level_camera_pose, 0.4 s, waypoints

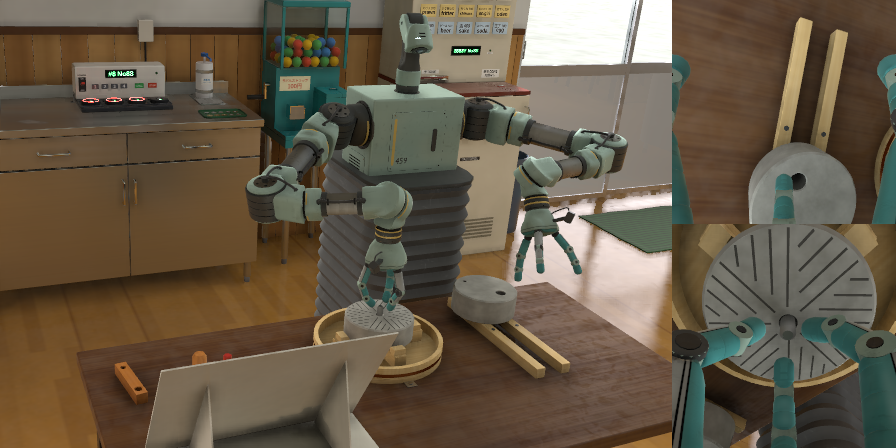R 161 831 1703, 1 100 -3, -63 3 78, 33, tips 0 -25 147, 21 12 146, -21 12 147. L 554 782 1816, 13 84 -52, -39 -44 -81, 142, tips 0 82 147, 71 -41 147, -71 -41 147. Base. Camera 958, 2 36 93, 100 -7 0
R540708676501600497437503578033t500500500i500500500m500500500 L639696704513584448461456419142t500500500i500500500m500500500 B500500500

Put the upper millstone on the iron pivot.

R547705684509599488442515580107t500460500i535520500m465520500 L638699707503591458456464418142t500499500m501500500
